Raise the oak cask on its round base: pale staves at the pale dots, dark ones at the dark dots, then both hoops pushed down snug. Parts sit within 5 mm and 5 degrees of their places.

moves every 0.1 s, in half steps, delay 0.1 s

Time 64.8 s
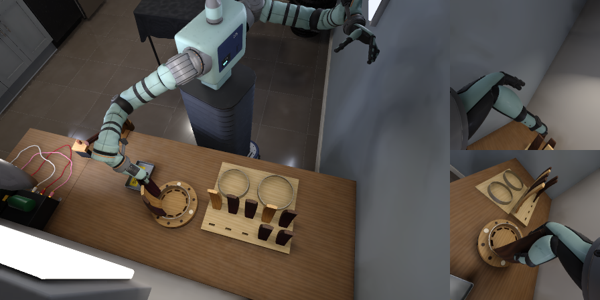C561 R405717338484599505589516457008t514527605i518547605m504547605e378691411 L587627401442522421423516561081t513510603i518411604m503411605e592669507

R512506497
R508512498500498498500
R502516502
R500516502500500500500
R500514502
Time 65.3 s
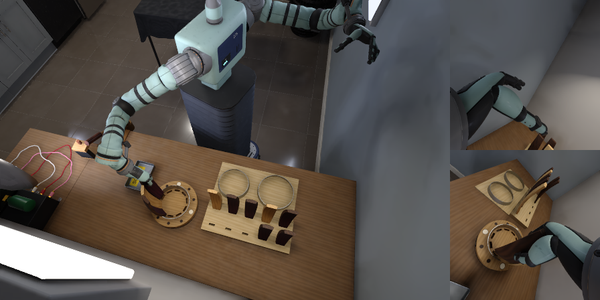C561 R407721337485599505590515459008t514527605i518547605m504547605e380694411 L587627401442522421423516561081t513510603i518411604m503411605e592669507

R501510504
R501506504
R500504502
R500502502
R498502502
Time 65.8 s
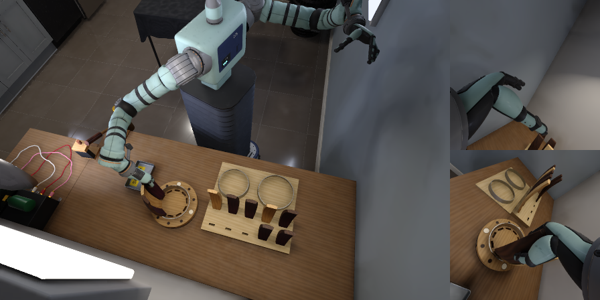C561 R407724337485599505590516458008t514527605i518547605m504547605e381696411 L587627401442522421423516561081t513510603i518411604m503411605e592669507

R498502502
hold
hold
hold
R500498502e504506499
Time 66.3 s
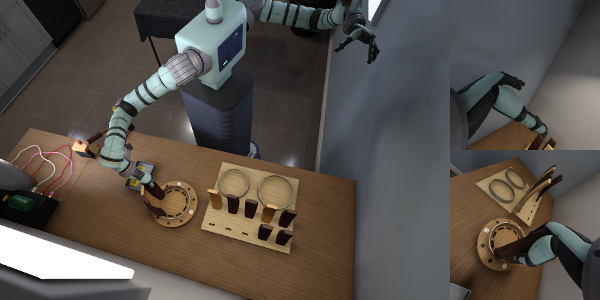C561 R407725337485599505590516458008t514526605i518547605m504547605e381696411 L587627401442522421423516561081t513510603i518411604m503411605e592669507

R500494502
R500490502
R501488504t500514496m500494497
R501490504
hold
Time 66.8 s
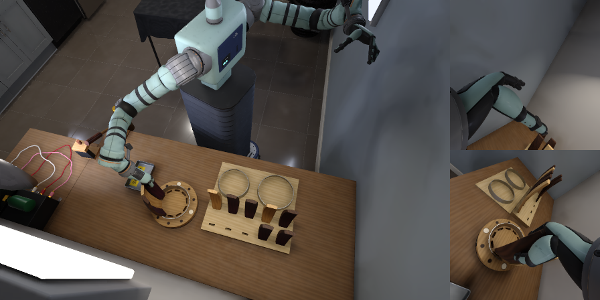C561 R407723337485599505590516458008t514526605i518547605m504547605e381696411 L587627401442522421423516561081t513510603i518411604m503411605e592669507

hold
hold
R498498500
R498500500
R500500502
R500500502
